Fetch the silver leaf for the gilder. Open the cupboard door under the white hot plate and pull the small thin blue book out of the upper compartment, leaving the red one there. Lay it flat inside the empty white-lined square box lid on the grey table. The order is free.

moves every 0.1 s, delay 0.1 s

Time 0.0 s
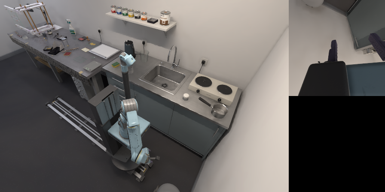C546 R511783350546587515485491599072e475679396

hold
R500503500
R500508500e500508500
R500513500e499514501
R500512500e499514502
R500506500
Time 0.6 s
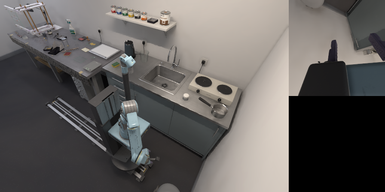C546 R511788350546587515485491599072e475683396

hold
hold
hold
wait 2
B500500506
B500500518
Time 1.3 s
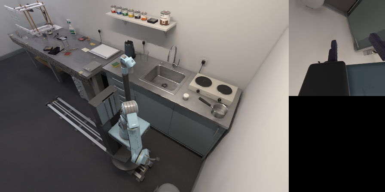C546 R512788351546587515485491598072e476683396

B500500532
B500500544
B500500555
B499500563
B499500569
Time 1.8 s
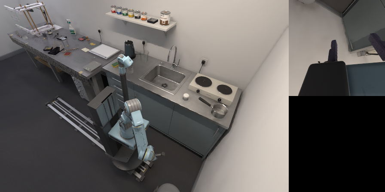C546 R525788362543587522470491595072e483683402

B500500572
B500500574
B500500570
B500500565
B500500559
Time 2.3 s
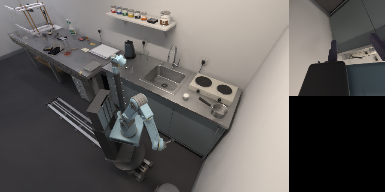C546 R543788386536588533445491583072e492683414

B499500549
B499500538
B500501525
B501500511
hold
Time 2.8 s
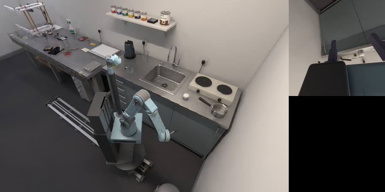C546 R550788402530588538433491574072e495683420

hold
hold
hold
R501500499498498500483
R503501498496497500500
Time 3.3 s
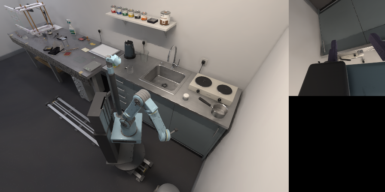C546 R550788401530588537432492573069e495683420

R505501496493495499500
R507501495490492499500
R509502494487490499500
R510502493486489499500
R511502493486488499500
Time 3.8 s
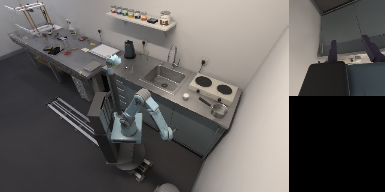C546 R554789399527593525423505564055e496684423

R511502494486488500500
R512503495486488499500
R513503496486488499500
R514503497486488499500
R515504498487488499500
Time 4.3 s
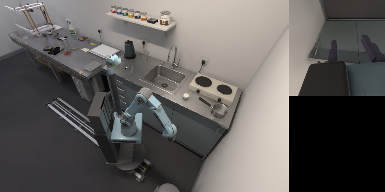C546 R561790396525597506411521541055e500684426

R516504499488487499500
R517504500488486498500
R517505501487486498500
R518506502487487498500
R519506504488487498500
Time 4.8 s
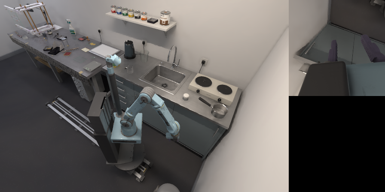C546 R570793396529595490405530510055e506687430

R520506505489486498500
R521506506489485498500
R521507506489486498500
R522507508489486498500
R523508509490485497500
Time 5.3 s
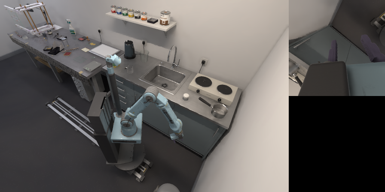C546 R581796399537590479408532478055e514691435

R524509510490485497500
R524509511490485497500
R526509514491485497500
R526509513491484497500
R526510514491484497500
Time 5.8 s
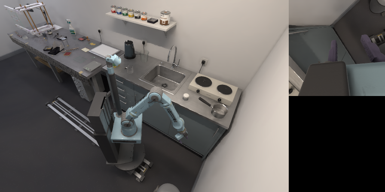C546 R595801405549584475421530447055e523697440

R526510515491484496500
R527511517492484496500
R529512518492484496500
R528512518492484496500
R528512519493484496500
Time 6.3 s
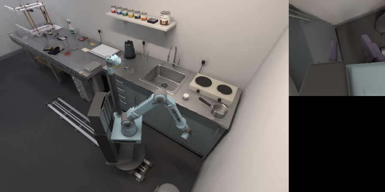C546 R610807414562576479444524421055e533706443

R529512520493484496500
R529512520493484495500
R528512522494484495500
R528513521494484495500
R529513522494484495500e517523502
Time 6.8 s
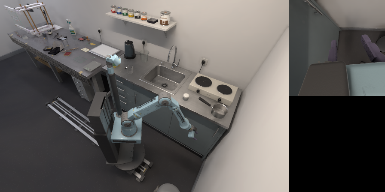C546 R626814426573568491473516405055e542716444

R529513522494484495500
R528513523494483494500
R528513522494484494500
R526512521495486495500
R522510518496487496500
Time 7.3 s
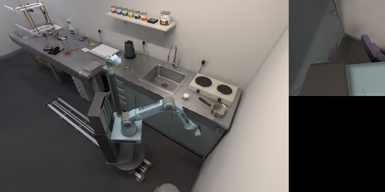C546 R642821439580560507505505400055e550730443

R516507512497490497500
R510505508498494498500
R504502505
R501500501
hold
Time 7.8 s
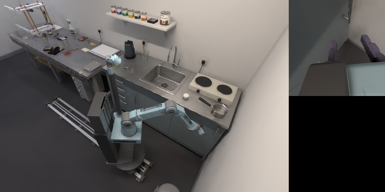C546 R648824444580557515518501402055e553735441

hold
R506500498500500498500
R513499497500500495500
R522499495501500492500
R530497493502500490500
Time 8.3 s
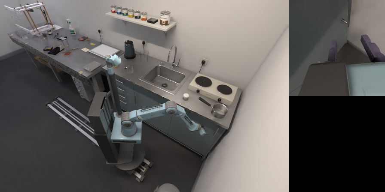C546 R654824443584552515518500402055e555739441

R535497491502500488500
R537497491502500488483
R533499494501500490500
R528502496501500493500
R522503499
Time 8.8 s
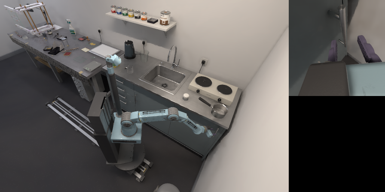C546 R673823440592535517519499402038e560757436

R517505499
R514504500
R512505499
R511504498
R509503497
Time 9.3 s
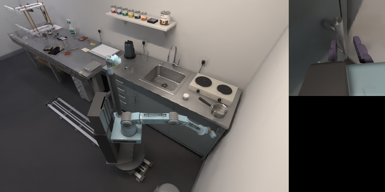C546 R680826439592534517518500402038e562769434

R505501497
hold
hold
R500500501500500500462
hold
hold
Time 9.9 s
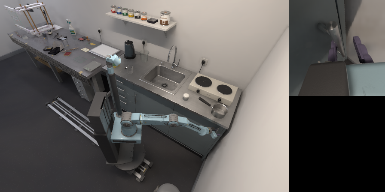C546 R681826439592534517518500402026e562771433

hold
hold
hold
hold
hold
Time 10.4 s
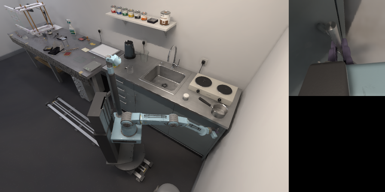C546 R681826438592534517518500402012e562771433

R497500498500501500500
R493500493500502500500
R487500487499504500500
R482500482499506500500
R475500476499508500500
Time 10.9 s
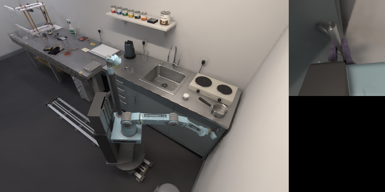C546 R678826435593534513514500401011e561765434

R469500471499510500500
R464500469499511501500
R461500469499511501500
R460500471500511501500
R459500473500511501500
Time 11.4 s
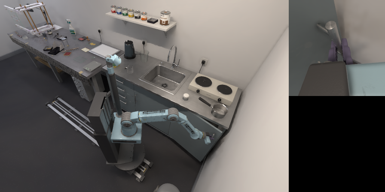C546 R658826415594533492491500400012e558749435

R458500476500511501500
R457500478500511501500
R457500480500510501500
R455500482500511501500
R454500484500511501500
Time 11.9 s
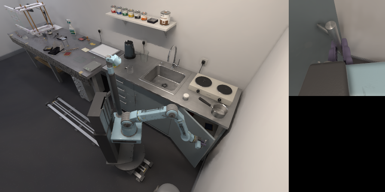C546 R637826403591533474472500404011e554738435

R454500486500511501500
R453500488500511501500
R452500491500511501500
R452500493500511501500
R451500495500511501500
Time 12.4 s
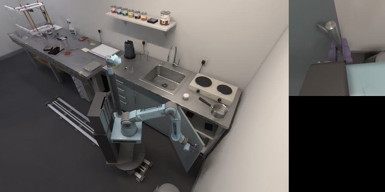C546 R608826393581533452449500414011e551732436

R453500498500510501500
R457500500500509501500
R465500502500508501500
R475500503500505501500
R486500504500503501500
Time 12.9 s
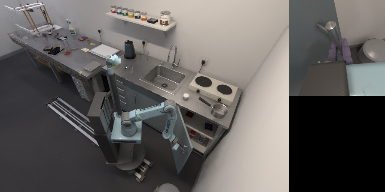C546 R587826390572533439436500423011e550730439

hold
hold
R500500504
hold
R500500500500500500500
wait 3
R500500501500500500516
hold
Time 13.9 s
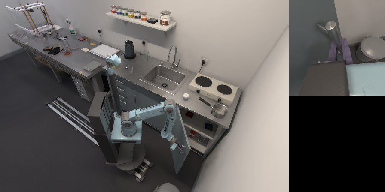C546 R586826390571533438435500424011e550730439

hold
hold
hold
hold
R498499502
R493497508500499501500
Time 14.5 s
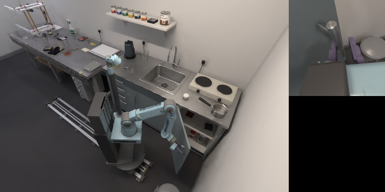C546 R586826391571533438435500424028e550730440

R490492515
R489485520501497502500
R491476522502494505500
R499466522503490508500
R506460521504487510500
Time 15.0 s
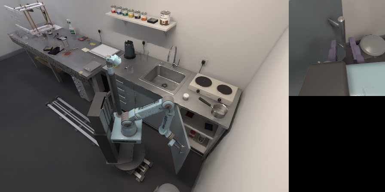C546 R581817400573539444440498420028e541715443

R508458520505486511500
R508457522505486512500
R509459524505486512500
R511463529505486510500
R514470537504485508500
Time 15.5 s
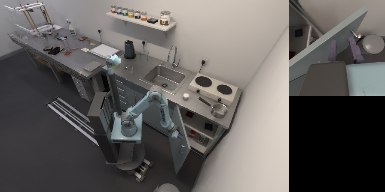C546 R586793415575560471467496406028e513690442

R517478546503486507500
R519489550502488505500
R520496552502489502500
R520499552502489501500
R519499552502489501500
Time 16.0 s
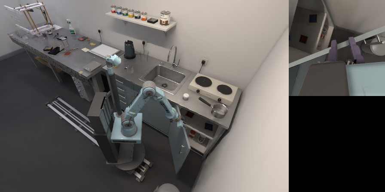C546 R595787439574566490488498401028e509688449

R519500552501489501500
R517507547501490501500
R513518535501493500500
R508528522501496500500
R503533510501498500500
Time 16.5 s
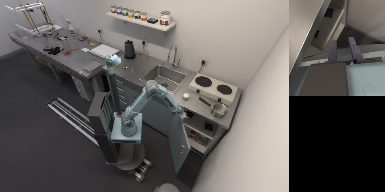C546 R604792463574567503505499400028e518694456

R497531501
R487524498500502500500
R478515497500505500500
R473506497500507500500
R474501496500509500500
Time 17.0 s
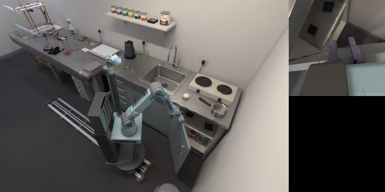C546 R598804464574567501502500400028e521698459

R473502497500511501500
R478502498500511500500
R480500499500511500500
R480499499500511500500
R481500500500511500500
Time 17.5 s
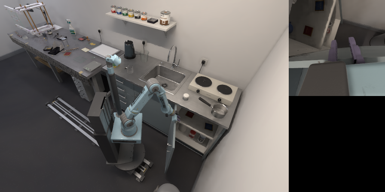C546 R584804462572568485480500402028e515696468

R482500501500510500500
R483500502499509500500
R485500502499509500500
R486500502500508500500e493499509
R490498501500505500500e494498503
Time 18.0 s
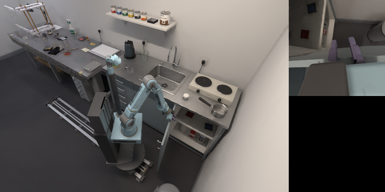C546 R575804463569567473464500407028e509695476

R497493500500502500500
R502490500
R503489499
R502491499
hold
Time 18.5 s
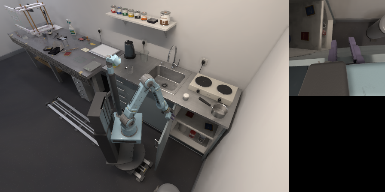C546 R574800463568567471462500408028e505692475

hold
hold
R502493500500498500500
R504485501500496499500
R507475501500493498500
